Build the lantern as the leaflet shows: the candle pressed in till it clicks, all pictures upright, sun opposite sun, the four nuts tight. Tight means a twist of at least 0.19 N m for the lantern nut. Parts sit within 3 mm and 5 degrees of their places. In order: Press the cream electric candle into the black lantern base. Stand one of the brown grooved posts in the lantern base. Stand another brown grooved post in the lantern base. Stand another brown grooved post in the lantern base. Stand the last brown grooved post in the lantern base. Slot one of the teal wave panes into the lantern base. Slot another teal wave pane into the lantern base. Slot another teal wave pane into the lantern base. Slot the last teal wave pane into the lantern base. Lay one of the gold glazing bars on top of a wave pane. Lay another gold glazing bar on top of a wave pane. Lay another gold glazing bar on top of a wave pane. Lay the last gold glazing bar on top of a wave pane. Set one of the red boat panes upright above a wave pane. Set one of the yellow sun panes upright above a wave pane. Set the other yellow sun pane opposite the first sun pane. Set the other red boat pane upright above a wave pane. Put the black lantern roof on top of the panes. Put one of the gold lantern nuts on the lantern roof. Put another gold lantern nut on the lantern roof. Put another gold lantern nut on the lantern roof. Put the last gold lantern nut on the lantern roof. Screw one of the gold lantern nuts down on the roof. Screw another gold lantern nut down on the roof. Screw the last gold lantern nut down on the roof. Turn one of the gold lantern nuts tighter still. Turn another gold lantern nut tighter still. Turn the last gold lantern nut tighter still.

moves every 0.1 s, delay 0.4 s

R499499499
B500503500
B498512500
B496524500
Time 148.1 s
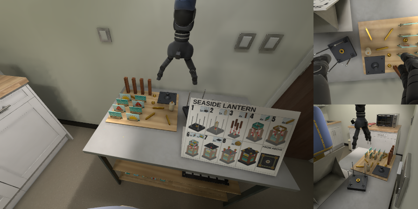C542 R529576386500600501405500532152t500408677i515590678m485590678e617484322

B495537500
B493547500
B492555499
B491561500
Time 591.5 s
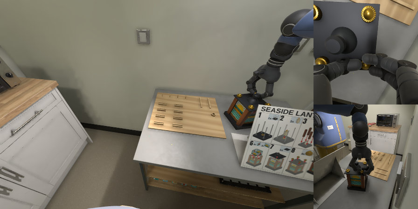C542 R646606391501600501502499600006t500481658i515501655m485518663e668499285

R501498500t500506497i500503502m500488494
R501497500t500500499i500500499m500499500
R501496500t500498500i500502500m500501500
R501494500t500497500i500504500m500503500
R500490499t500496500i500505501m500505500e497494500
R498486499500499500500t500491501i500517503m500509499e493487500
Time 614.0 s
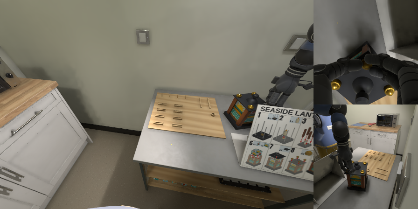C542 R650605367500600501434501425008t500482657i515506656m485519662e677495264

Ri500507504m500478488
hold
R496500502500501499500t500509496i500505504m500483492
R496499502t500503499i500502501m500494498
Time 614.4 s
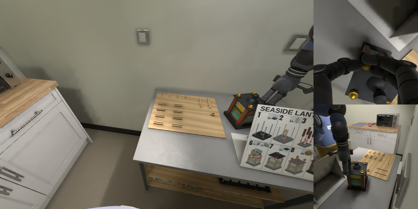C542 R650606367499600502409500459006t500483658i515501656m485520662e678498263

Rt500499500i500501500m500501500
R497499502t500498500i500503500m500502500
Rt500496500i500505500m500504500
Rt500495500i500506501m500505500
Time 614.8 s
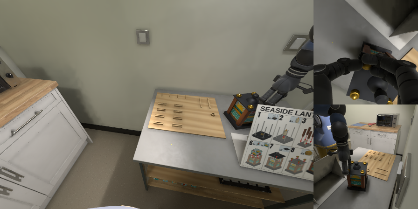C542 R650606367500600502408500460005t500482658i515501656m485520662e678497264

R496497502t500495500i500517503m500505499
Rt500498500i500521505m500501498
Rt500500501i500525507m500497499
Rt500499501i500525507m500498499
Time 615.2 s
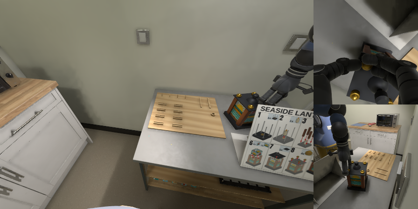C542 R650606367500600501408500461011t500479658i515502654m485523662e678498263

Rt500497501i500518504m500500499
R500497499i500502500
R500496499i500494499m500501500
R499495499i500492499
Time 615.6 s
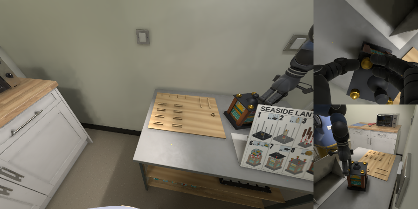C542 R649605368500600502408500461026t500477658i515526660m485523661e678497264

R498494499
R498491499
R499488499
R499487499
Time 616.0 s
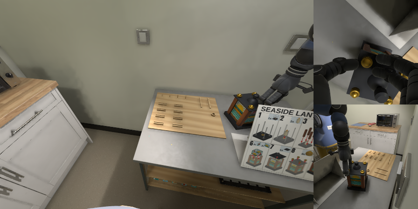C542 R650605368500600502408501461030t500474659i515527660m485524660e678497263

R499491499
hold
hold
hold
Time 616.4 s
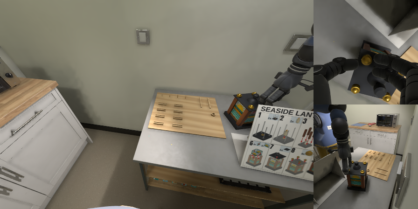C542 R650601367500600502408501461029t500473659i515525660m485524660e678495262

R498493500
R496486501500498500500
R489476506500490500500e488482507
R481470512500481500500e477467513
R469472522500468500500e470466523
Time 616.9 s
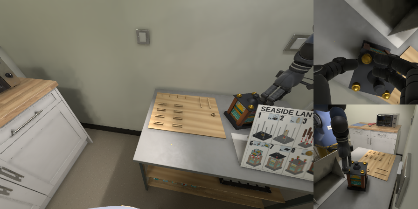C542 R650600367500600501408500461029t500474659i515525660m485524660e677495262

R460481528500458499500e468474532
R455496532500453499500e469485538
R456508531500453500500e476499539
R465520524500462501500e485511534
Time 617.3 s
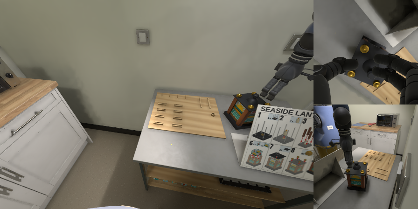C542 R642589373499600501422500437029t500474659i515525660m485524660e669483267

R476526516501474501500e492514525
R487523508501486500500
R494515502501494500500
R497507499
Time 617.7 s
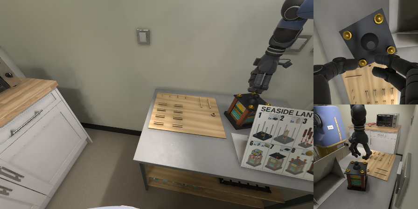C542 R626592385500600500475500403029t500474659i515525660m485524660e658480283

hold
hold
hold
R499504500
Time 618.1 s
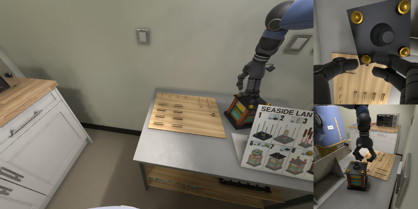C542 R622600387500600500488500401029t500474659i515525660m485524660e657483287

R499510499
R499513499
R499512499
R499507500
hold
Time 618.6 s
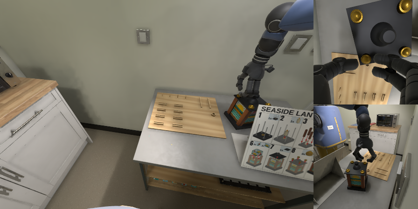C542 R622601388500600501488501401029t500474659i515525660m485524660e658485287

R498498499
hold
Rt500503500i500496500m500496500
Rt500504500i500495500m500495500
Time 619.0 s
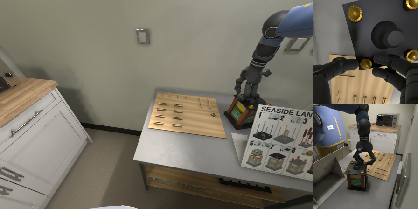C542 R622606388500600501488501401029t500474659i515525660m485524660e658487288

Ri500495500m500495500
Rt500504500i500495500m500495500
Ri500495500m500495500
Rt500504499i500495500m500495500
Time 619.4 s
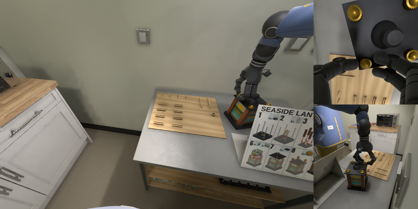C542 R622606388500600501488501401024t500476659i515522660m485522660e658487288

Rt500499499i500495500m500495500
Ri500495500m500498500
Rt500500499i500500499m500499500
Rt500506498i500497498m500496498
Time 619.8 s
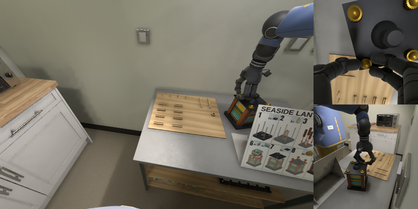C542 R622606388500600501488501401014t500479659i515516660m485516660e658487288

Rt500511496i500493496m500492496
Rt500510495m500492495
Rt500510495i500491496m500490495
Ri500491495m500490494
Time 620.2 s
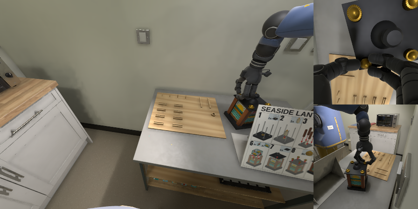C542 R622606388500600501488501401014t500478658i515514660m485515661e658487288

R499499500501503500500
R499499500501517500500t500509495
R499499499500531500500t500508496i500492496m500491495e506510501
R499499500500539500500t500510495i500491495m500490494
R499499500500541500500t500511494i500490494m500489493
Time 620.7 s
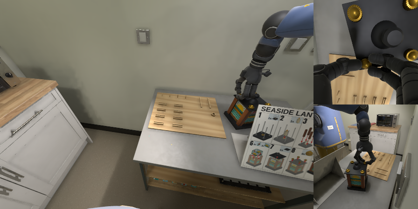C542 R622606388500600501488501401012t500481658i515515660m485515661e659487288

R499499500500541500500m500488493e506512502
R499499499500541500500t500511494
R498499500500541500500
R498499500500542500500e505512502
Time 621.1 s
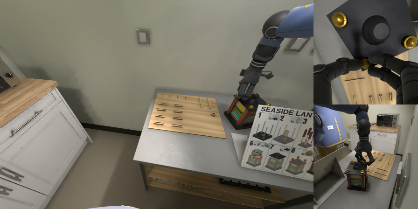C542 R622606388500600501446501416012t500481658i515515660m485515661e661491288

R498499500500542500500
R497499500500539500500e500505503
R498499501500525500500i500493495m500484491
R498499502
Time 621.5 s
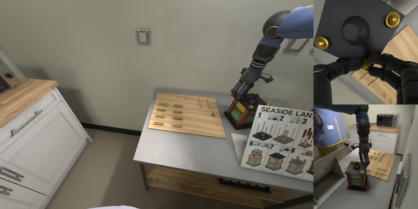C542 R623606387500600501409500459012t500481658i515514660m485517661e664495288

R498499502500502500500t500512494i500496499m500482491
R498499502500501500500
hold
Rt500509496i500497499m500486493
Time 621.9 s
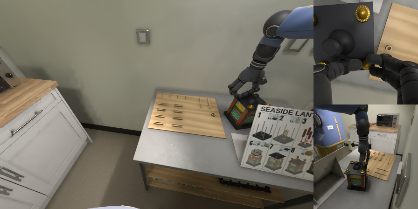C542 R623606387500600502400500502010t500481658i515510657m485518661e664496288

Rt500503499i500499500m500495498
R499499502500497500500t500499500i500501500m500501500e497498503
R499498502500479500500t500498500i500503500m500502500e495494502
R498498502500461500500t500496500i500504500m500504500
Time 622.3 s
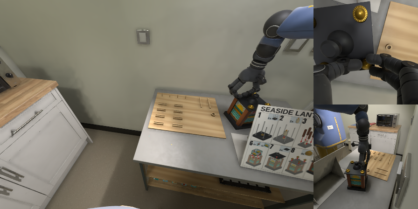C542 R623606387500600502400500503010t500481658i515509658m485518662e664496288

R498499502500451500500t500495500i500505500m500505500e493490502
R498498502500448500500t500495500i500509501m500503499
R498498501500448499500t500499500i500510502m500500498
R498499500501448499500i500509502e492489501
